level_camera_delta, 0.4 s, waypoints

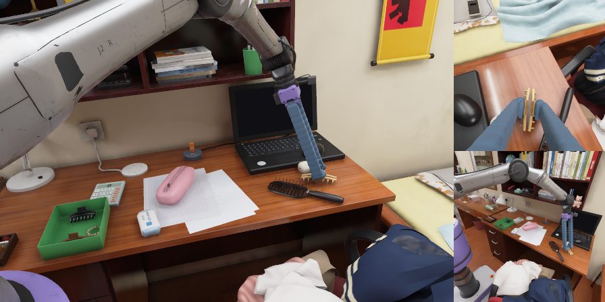R 269 570 987, 33 94 -9, -26 -1 -97, 27. Camera 621, -3 44 90, 100 7 0

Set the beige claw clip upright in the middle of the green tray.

R500493500501501499499
